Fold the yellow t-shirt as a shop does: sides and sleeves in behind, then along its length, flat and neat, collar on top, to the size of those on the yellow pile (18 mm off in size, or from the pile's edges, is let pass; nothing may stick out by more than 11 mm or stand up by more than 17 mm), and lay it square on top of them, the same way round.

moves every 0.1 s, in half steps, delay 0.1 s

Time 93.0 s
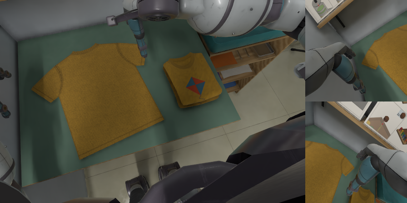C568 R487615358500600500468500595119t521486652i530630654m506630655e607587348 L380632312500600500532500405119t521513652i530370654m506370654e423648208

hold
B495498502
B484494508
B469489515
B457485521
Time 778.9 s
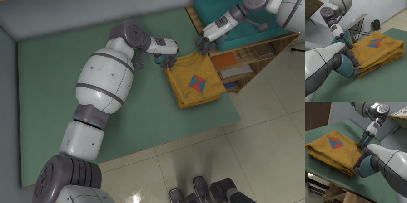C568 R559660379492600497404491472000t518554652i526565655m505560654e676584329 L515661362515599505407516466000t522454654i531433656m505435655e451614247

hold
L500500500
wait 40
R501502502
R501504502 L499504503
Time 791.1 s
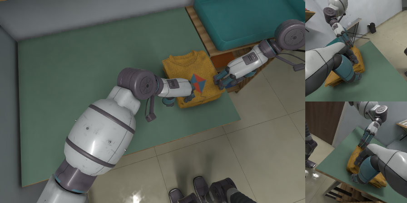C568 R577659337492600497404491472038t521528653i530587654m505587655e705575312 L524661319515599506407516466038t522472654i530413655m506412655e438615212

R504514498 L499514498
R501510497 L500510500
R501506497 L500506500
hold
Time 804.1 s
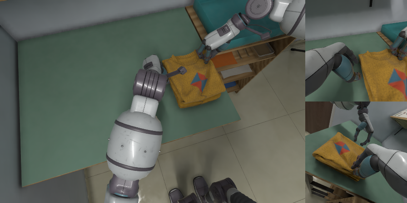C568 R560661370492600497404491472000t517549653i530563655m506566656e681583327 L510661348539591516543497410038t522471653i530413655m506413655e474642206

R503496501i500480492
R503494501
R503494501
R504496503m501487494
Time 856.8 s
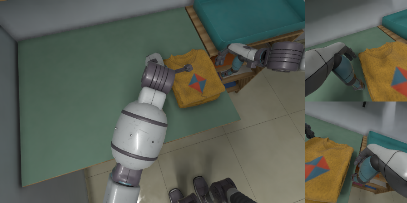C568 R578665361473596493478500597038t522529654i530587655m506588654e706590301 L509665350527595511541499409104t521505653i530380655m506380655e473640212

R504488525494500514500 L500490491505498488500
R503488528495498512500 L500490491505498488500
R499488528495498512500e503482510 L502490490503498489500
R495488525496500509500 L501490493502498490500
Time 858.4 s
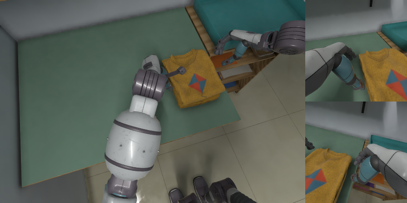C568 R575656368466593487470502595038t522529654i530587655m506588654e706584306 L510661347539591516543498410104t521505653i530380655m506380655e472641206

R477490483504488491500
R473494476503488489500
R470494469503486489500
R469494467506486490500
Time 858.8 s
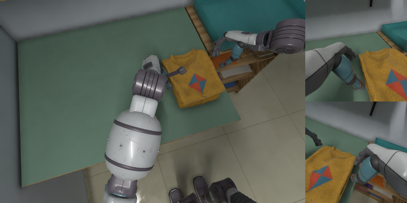C568 R570654364473596487462502593038t522529654i530587655m506588654e703585308 L510661347539591516543498410104t521505653i530380655m506380655e472641206

R470498466506486490500
R472498469503488489500e478506518
R479498477503488489500
R484500483504488491500
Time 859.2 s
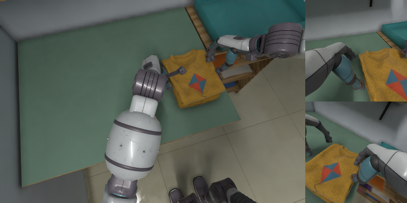C568 R564654357483598489452502588038t522529654i530587655m506588654e697587312 L510661347539591516543498410104t521505653i530380655m506380655e472641206

R491508491
R496516497501498497500
R499524498
R500524500
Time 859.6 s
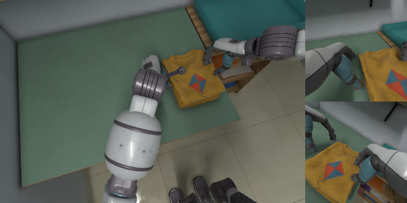C568 R563657356486599490450502586038t522529654i530587655m506588654e696589313 L510661347539591516543498410104t521505653i530380655m506380655e472641206

R500516500
hold
hold
hold
R500488500
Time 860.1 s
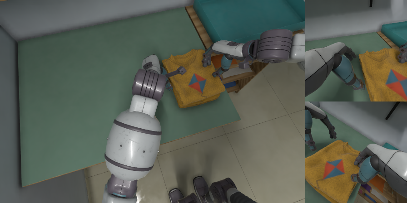C568 R563659356486599490450502586038t522529654i530587655m506588654e695590312 L509661347539591516543498410104t521505653i530380655m506380655e472641206

R501476502
R504476503499502503500
R506486503497504504500
R511494508497508506500
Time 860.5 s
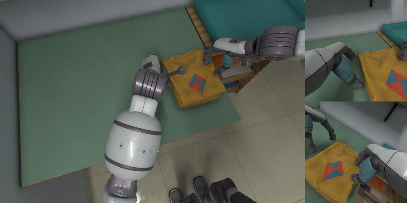C568 R563655356485598490450502587038t522529654i530587655m506588654e696588312 L509661348539591516543498410104t521505653i530380655m506380655e472641206

R517498516497512511500
R523502522495514512500
R528504526493516513500
R529502530495516512500e525484487
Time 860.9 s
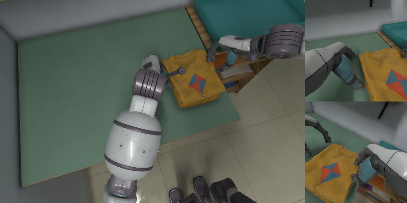C568 R566654359478597488457501590038t522529654i530587655m506588654e700587310 L509661347539591516543498410104t521505653i530380655m506380655e472641206

R532504530495514512500
R529504530495514512500
R528506526495514512500
R521512523496512509500
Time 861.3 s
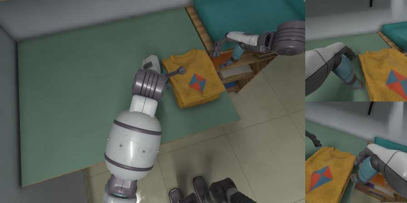C568 R573655366467593487469502595038t522529654i530587655m506588654e706584306 L509661347539591516543498410104t521505653i530380655m506380655e472641206

R518520517497510506500
R514524513497508506500
R512524510498506505500
R507516505
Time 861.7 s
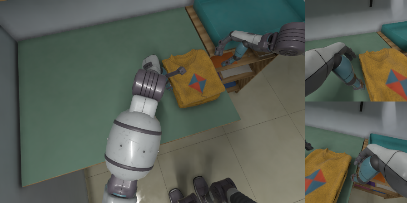C568 R576659369461591487475503597038t522529654i530587655m506588654e707585303 L509661347539591516543498410104t521505653i530380655m506380655e472641206

R501504502501502502500
hold
R500500500
Rt500499500i500501500m500501500 Lt500502500i500498500m500498500
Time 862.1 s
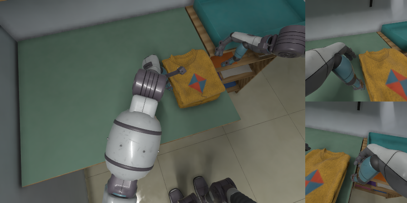C568 R577660370459591488476503597038t522529654i530587655m506588654e707585303 L510661347539591516543498410104t521505653i530380655m506380655e472641206

R502496499t500495500i500505500m500505500 L500494500t500505500i500495500m500494500
R502488499t500492500i500508500m500508500 L499488498t500508499i500493500m500491500
R502482499t500489500i500510500m500510500 L499484498t500507499i500494499m500492500
R502482499t500489500i500511500m500510500 L498484496i500496499
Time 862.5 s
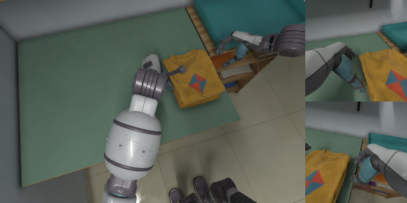C568 R577658370459590488476503597050t521523654i530593655m506594654e708585303 L509659347539591516543498410118t521511653i530373654m506373655e472641206

R504480500t500489500i500511500m500511500 L496480497
R504478498t500489500i500511500m500511500 L498476496
R503476496t500488500i500511500m500511500 L499474494
R504474495t500488500i500511500m500511500 L499476494
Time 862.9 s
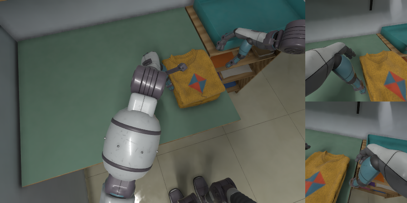C568 R578653369459591488476503597081t521507654i530609655m506609654e709582303 L509654346539591516543498410119t521514652i530370653m506370655e471640207

R504472495501500497500t500488500i500511500m500511500 L499476494498502501500
R502474495502498495500t500489500i500510500m500511500 L501474493497502504500
R500474491502496492500t500490499i500510500m500511500 L500474491499504507500
R501474488502496492500t500491498m500510500e502482508 L502474490498504508500
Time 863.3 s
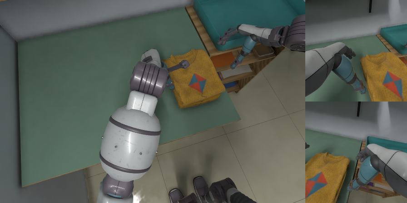C568 R579648368463592488475502597111t521492654i530624655m506623655e711579303 L509649345536592515542498409119t521514652i530370653m506370655e469639208

R501474486502498492500i500506499m500507500e504482507 L502474487496504509500
R504474486504498491500 L505476484496506509500
R506478481504496491500 L506478481496506509500
R506474481504496491500 L506474481498504510500
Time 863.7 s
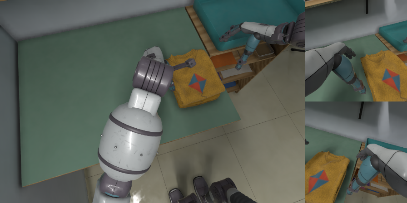C568 R580642365469595490473501596119t521487652i530629654m505630655e711576304 L509643341530595511539498408119t521514652i530370653m506370655e466637211

R505476479502496490500 L506474481498504510500e482488509
R504480478502496490500 L508480480496506509500
R504482478502496492500 L508482480495506507500
R504482478503496494500 L507482478497504506500
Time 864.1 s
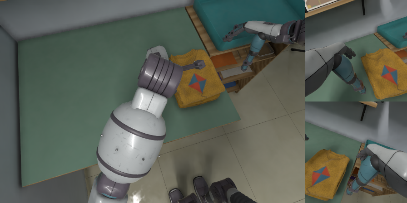C568 R581638360476597492471501596119t521487652i530630654m505630655e712574305 L511639337524597509536499407119t521514652i530370653m506370655e463635212

R507482478503498494500 L508482477498504508500
R507484478502498492500 L508484477498504508500
R506486481501498493500 L508486480498504505500
R504488482502498495500 L507490483498504505500
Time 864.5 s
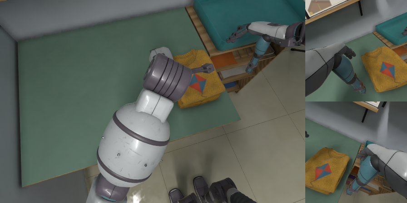C568 R582634356480598494470500595119t521487652i530630654m505630655e713572304 L512635332519598507533500406119t521514652i530370653m506370655e462634212

R503490485502498495500 L506492486497502504500
R504494486 L505492488497502504500
R502496492 L503496494
hold
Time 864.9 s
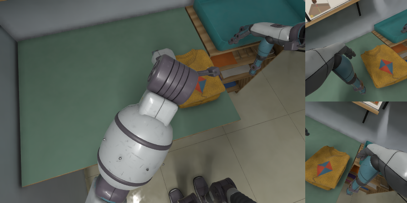C568 R583633353483598494469500595119t521487652i530630654m505630655e714571304 L513634329517598506532500405119t521514652i530370653m506370655e461634212

hold
L500500500
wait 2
R500500500502500499500
hold
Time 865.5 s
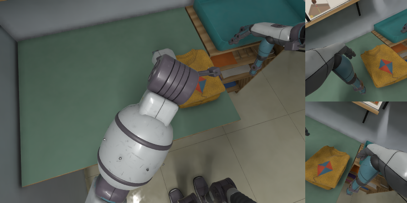C568 R583632352483598495469500595119t521487652i530630654m505630655e714571304 L513634329517598505531500405119t521514652i530370653m506370655e461634213

hold
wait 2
L505504509
L510510519
L514514526501502502500
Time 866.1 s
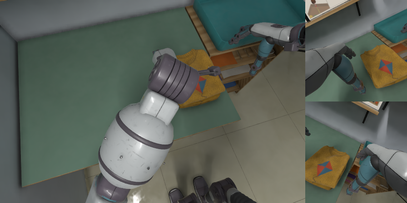C568 R583632352484599495469500595119t521487652i530630654m505630655e714571304 L514635331517598505531500405119t521514652i530370653m506370655e462634214

L516518530
L517520532503502501500
L517524532
L517528532502502499500
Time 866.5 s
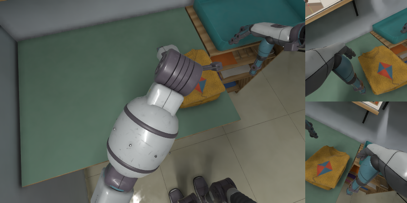C568 R583632352484599495469500595119t521487652i530630654m505630655e714572304 L518639338516599506530501405119t521514652i530370653m506370655e465636219

L516532530503502501500
L514534526503502501500
L513534525503504501500
L511536521
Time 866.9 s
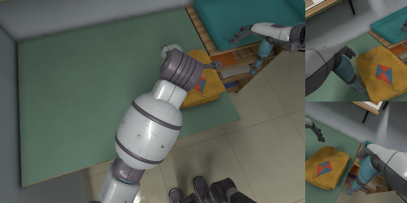C568 R583632352484599495469500595119t521487652i530630654m505630655e714572304 L521646343516599506528502404119t521514652i530370653m506370655e468637220

L507536517503502501500
L506536511504502498500
L506534506502502499500
L505534504e500502491
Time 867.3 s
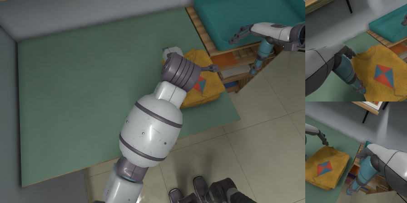C568 R583632352484599495469500595119t521487652i530630654m505630655e714571304 L522653347516598508526503404119t521514652i530370653m506370655e470638220

L503532505
L500528504
L500522500
L500512500502500499500
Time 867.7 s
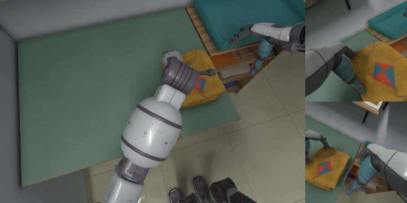C568 R583632352484599495469500595119t521487652i530630654m505630655e714571304 L523660347515599507526503403119t521514652i530370653m506370655e471639218

hold
hold
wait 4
L500498500
L500490500
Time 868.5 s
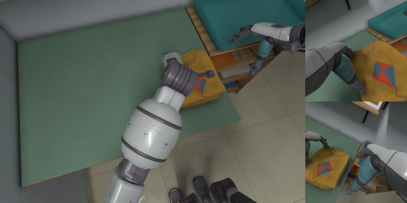C568 R583632352484598495469500595119t521487652i530630654m505630655e714571304 L523661347516598508526504404119t521514652i530370653m506370655e471639217

L500482500
L499474498
L499468498
L498466496
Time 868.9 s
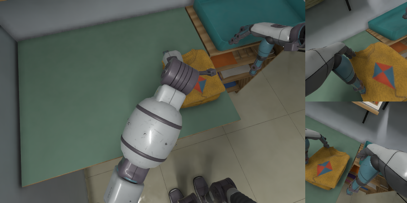C568 R583632352484598495469500595119t521487652i530630654m505630655e714571304 L523657347516598508526504404119t521514652i530370653m506370655e471638219

L497466495498498501500
L495466491
L492464486497498499500
L490464481497498499500
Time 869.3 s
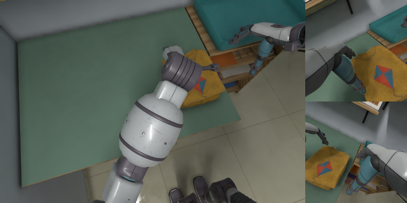C568 R583632352484598495469500595119t521487652i530630654m505630655e714571304 L522649346516598508527503404119t521514652i530370653m506370655e470637221

L488464477497498499500
L486466474497496499500
L484468470
L482472466e476490485
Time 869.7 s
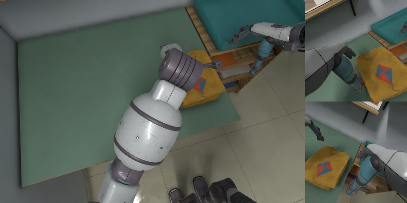C568 R583632352483598495469500595119t521487652i530630654m505630655e714571304 L519642341516598507529502404119t521514652i530370653m506370655e468636220

L482474466498498501500e475490484
L482478466497498499500
L484480470497498499500
R500502500 L485486472
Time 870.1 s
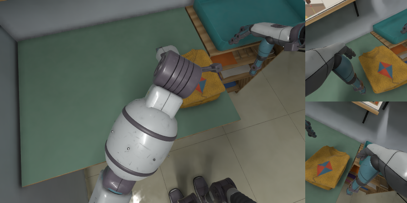C568 R583632352483598495469500595119t521487652i530630654m505630655e714571304 L516636334516598506531501405119t521514652i530370653m506370655e463635216

L489488479
L493494488
hold
hold
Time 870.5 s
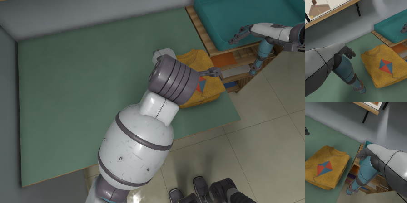C568 R583633352484598495469500595119t521487652i530630654m505630655e714572304 L513633329516599506531500405119t521514652i530370653m506370655e461634213

hold
hold
hold
hold
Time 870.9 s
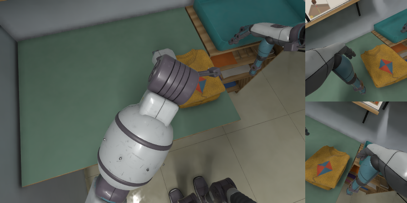C568 R583633352484598495469500595119t521487652i530630654m505630655e714572304 L513634329516599505531500405119t521514652i530370653m506370655e461634213

hold
hold
hold
hold
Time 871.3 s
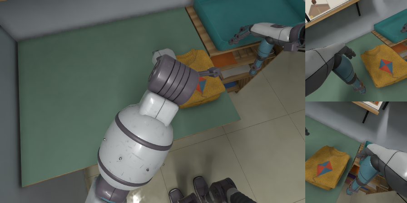C568 R583633352484598495469500595119t521487652i530630654m505630655e714572304 L513634329516599505531500405119t521514652i530370653m506370655e461634213

done
